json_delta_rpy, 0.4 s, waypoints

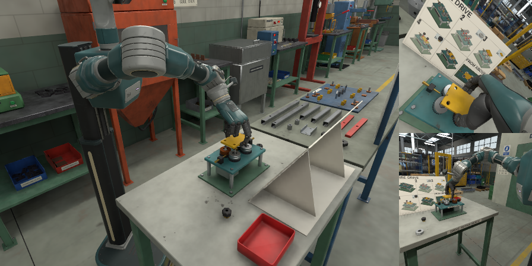R 539 -100 148, -2 0 -100, 84 -54 -2, 53, tips 15 11 124, 24 80 125, 6 80 125, -10 40 60, -21 40 54. Base. Camera 584 -860 566, -20 86 -46, 98 21 -3

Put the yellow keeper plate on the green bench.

{"arm": {"position": {"x": -42.4, "y": -83.7, "z": 7.0}, "rotation": {"roll": 0.0, "pitch": 0.0, "yaw": -0.1}, "grip": 0.41, "thumb": {"thumb_x": 0.8, "thumb_y": 13.3, "thumb_z": -1.5}, "index": {"index_x": -0.6, "index_y": -6.9, "index_z": -0.7}, "middle": {"middle_x": -0.2, "middle_y": -7.0, "middle_z": -1.5}, "ring": {"ring_x": 0.0, "ring_y": 1.3, "ring_z": -3.1}, "little": {"little_x": 0.1, "little_y": 0.9, "little_z": -1.6}}, "base": {"forward": 0.1, "left": 0.0, "turn_left": 0.0}}
